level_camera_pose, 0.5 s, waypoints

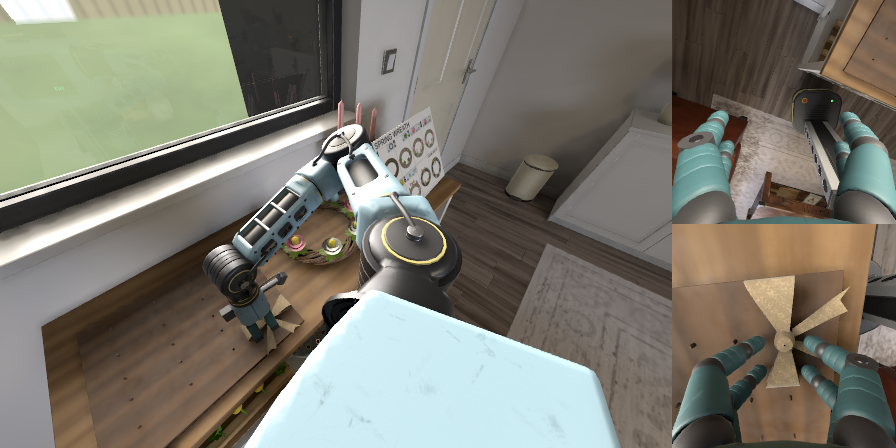R -181 558 223, 0 100 0, 64 0 -77, 40, tips 18 -28 131, 19 29 131, -19 28 131, -19 -28 131. L -389 305 -248, 0 100 0, 39 0 92, 112, tips 19 66 131, 19 -66 131, -19 -66 131, -19 66 131. Base. Head -67 45. Camera 587, 0 71 70, 100 0 0
R455640306500600500564500423040t500500500i500500500m500500500r500500500 L403576188500600500539500592112t500500500i500500500m500500500r500500500 B500500500 E500500

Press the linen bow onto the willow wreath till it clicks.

R455640306500600500564500423026t500507500i500492500m500491500r500510500
